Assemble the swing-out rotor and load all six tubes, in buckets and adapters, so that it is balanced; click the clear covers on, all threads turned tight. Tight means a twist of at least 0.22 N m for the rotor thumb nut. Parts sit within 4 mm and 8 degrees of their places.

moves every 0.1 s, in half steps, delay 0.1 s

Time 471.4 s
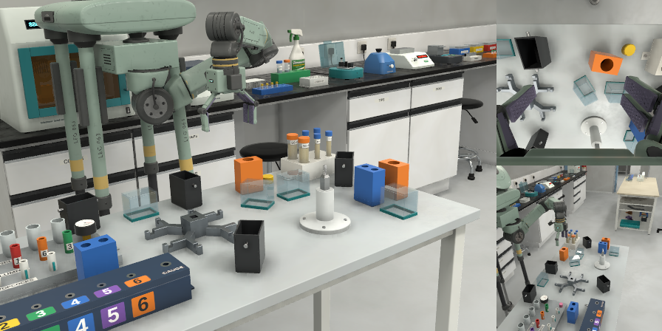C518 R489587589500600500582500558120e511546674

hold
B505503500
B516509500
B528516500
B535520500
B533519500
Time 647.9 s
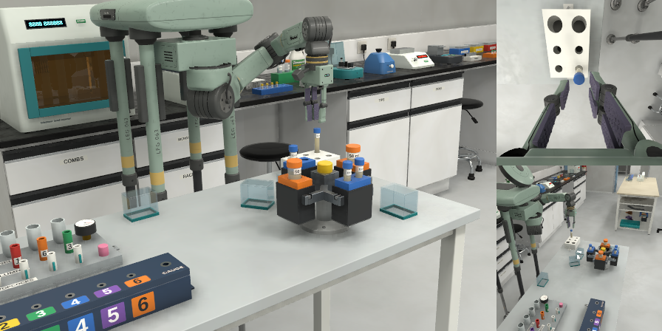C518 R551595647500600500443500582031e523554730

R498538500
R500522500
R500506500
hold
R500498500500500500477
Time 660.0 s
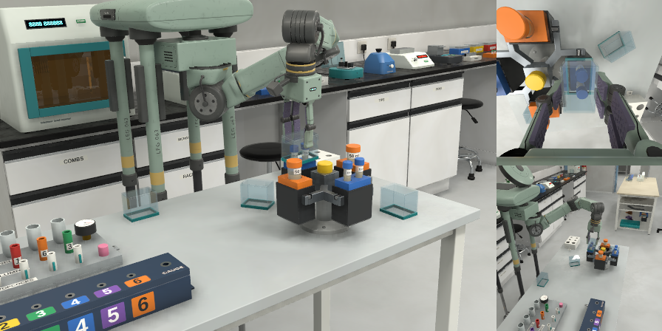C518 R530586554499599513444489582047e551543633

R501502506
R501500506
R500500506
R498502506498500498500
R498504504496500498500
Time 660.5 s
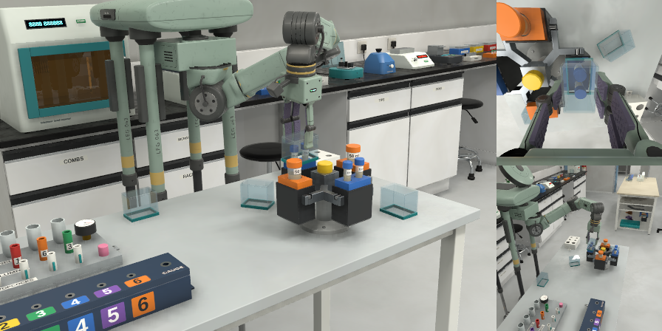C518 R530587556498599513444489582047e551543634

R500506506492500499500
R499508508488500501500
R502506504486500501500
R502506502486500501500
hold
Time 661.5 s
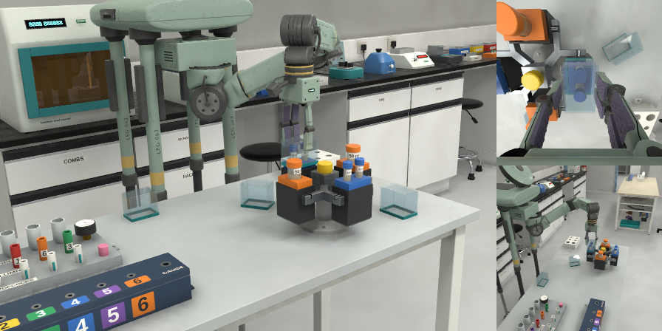C518 R530589557499600500444499583047e554545643

R498516500
R500518500
R500524500
R500528500500500500500
hold
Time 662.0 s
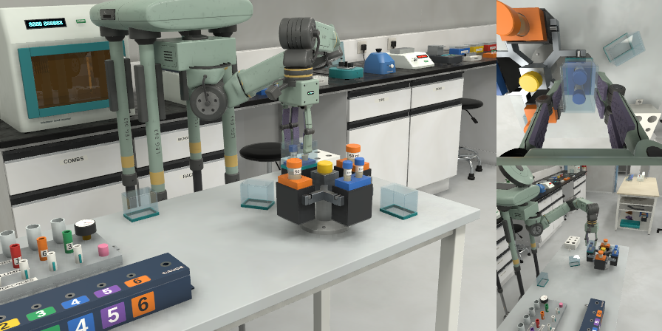C518 R530591557500600500444500583047e554546643

hold
R502518498
R502508498
R502498498
R502492500
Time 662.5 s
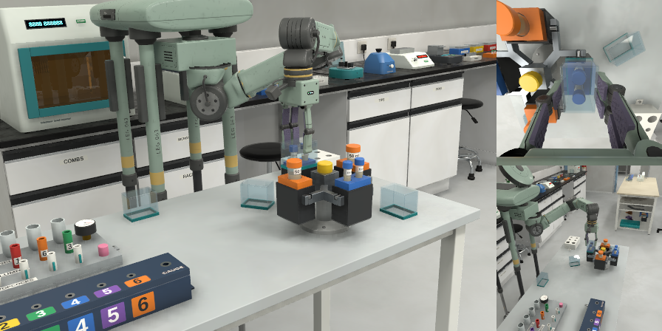C518 R530591557500600500444500583047e554546643

R500490500
hold
hold
hold
hold
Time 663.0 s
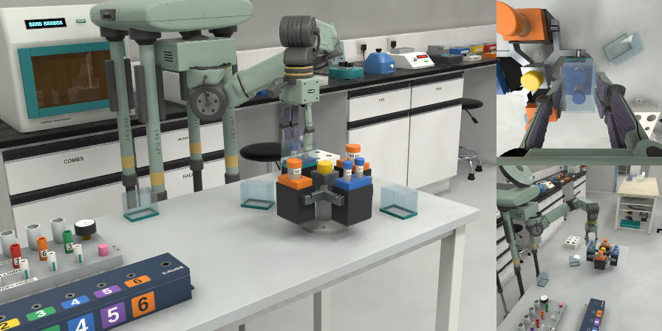C518 R530590557500600500444500583047e554545643

hold
R500504500
R500508500
R502506500
R502502500500500500512
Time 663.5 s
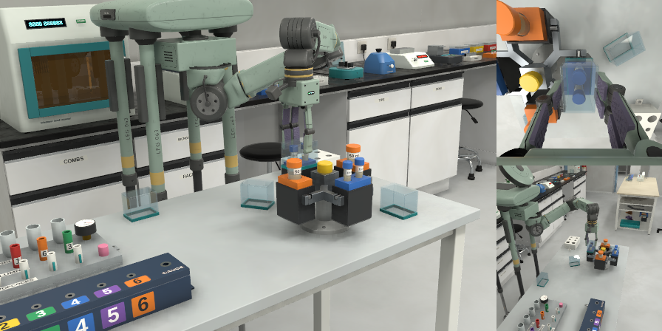C518 R530591557500600500444500583047e554546643

hold
hold
hold
R498500500
hold
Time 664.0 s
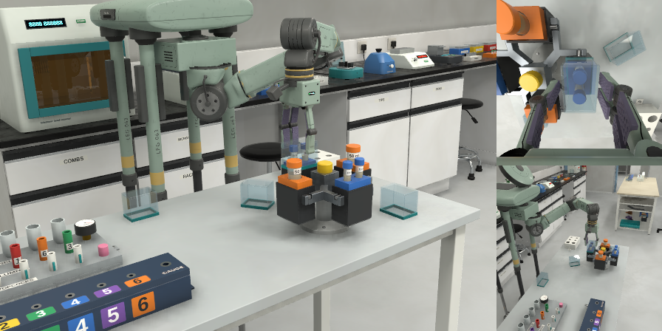C518 R530591557500600500444500583059e554546643

R500496500
R500472500
R500444500
R494412500
R480398500
R441440505e484480479
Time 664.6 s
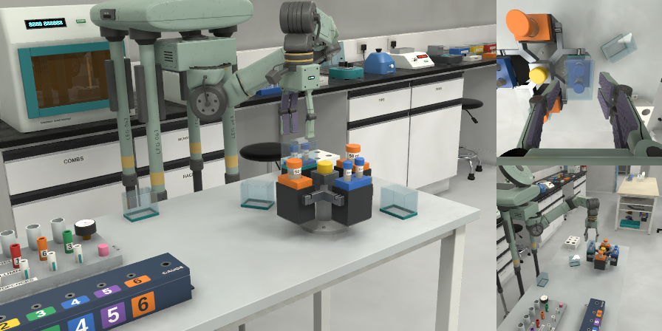C518 R530579557500600500444500583059e552541642

R401498508502498500503e494504471
R385536508
R383548508e495516461
R381552510e496528448
R381554510500498500500e489518445
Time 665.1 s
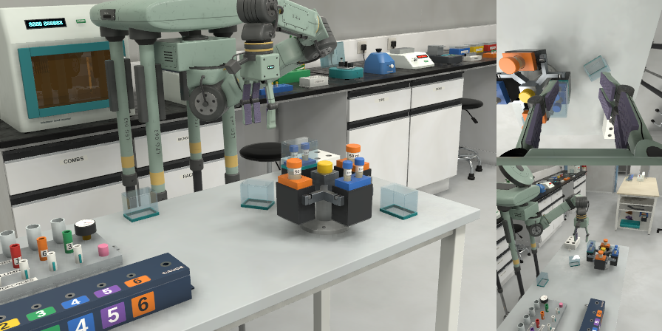C518 R505577559500600500443500582062e549539634

R383552510e483524434
R383552510e478528426
R381554508e466512429
R383552510500498502500e458518424
R385550510e453532416
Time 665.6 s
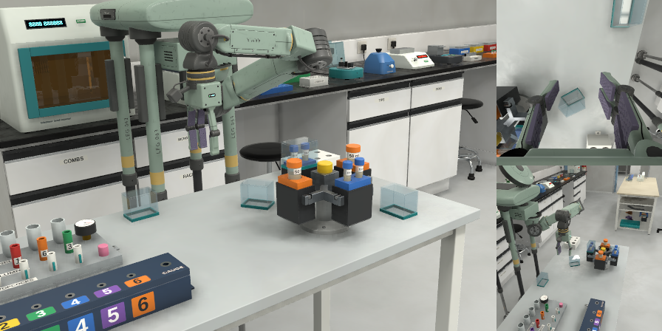C518 R473592561501600500442500582062e543544616

R383552510e441522417
R385550508e432510426
R391546509500498502500e430532424
R417536507e443536439
R444526503e459520462
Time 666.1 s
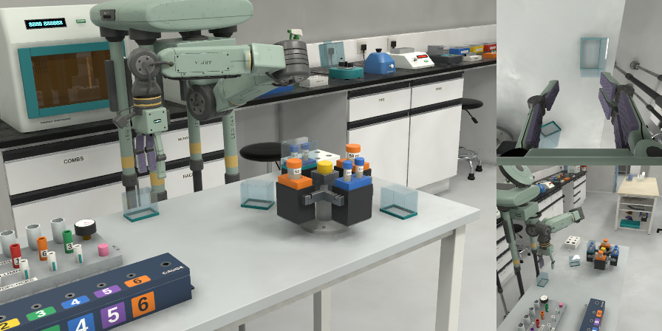C518 R442605563501600500441500581062e526551593

R470512501
hold
R500500500
hold
R502504500
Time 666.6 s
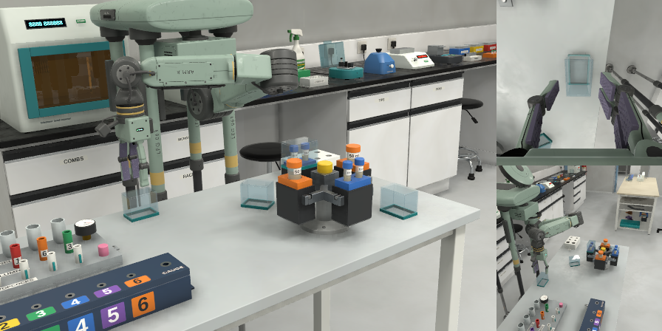C518 R434609563500600500441500581062e521553588

R502522500500502500500
R502544500
R500552500500502500500
R500546500
R500528500
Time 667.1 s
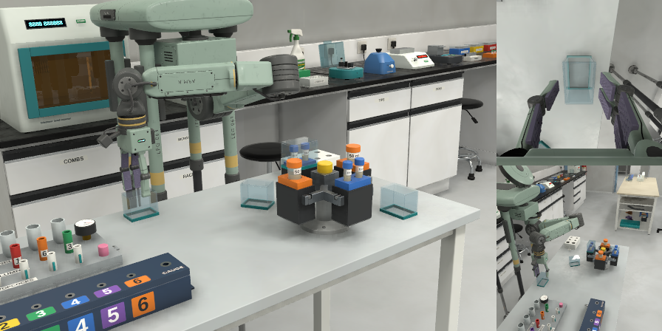C518 R434617563500600500442499581062e521557587

R500510500
hold
R500500500500500500473
hold
hold
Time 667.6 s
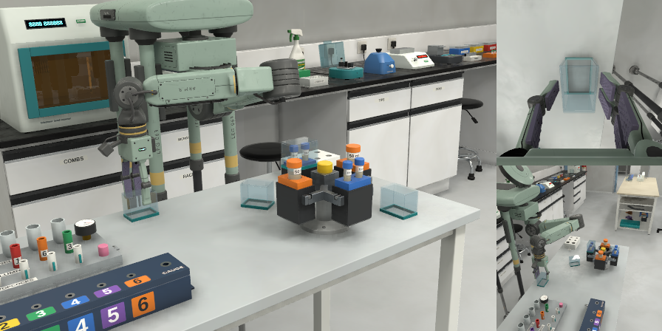C518 R434620563500600500442500581061e522558587

hold
hold
hold
hold
hold
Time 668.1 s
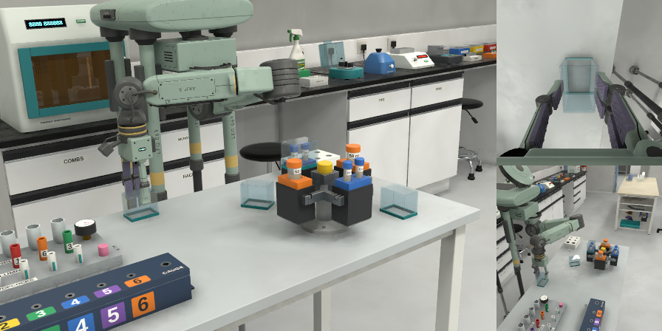C518 R434620563500600500442499581047e522558587

hold
hold
R510480495500494500500
R523456490500488500500
R550440480500472500500
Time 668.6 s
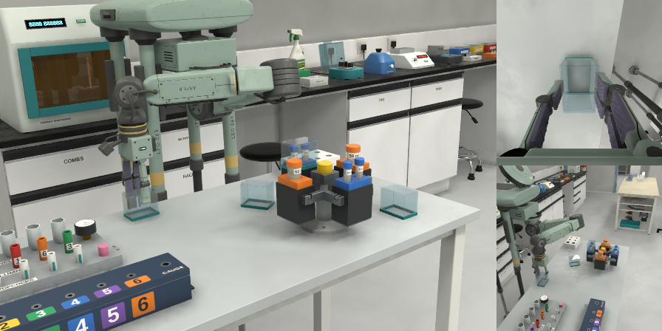C518 R435619563500600500440500580047e522558587

R575436468500458498500
R592438461500452498500
R596444460500450500500
R596448460500450500500
R600448460500450498500
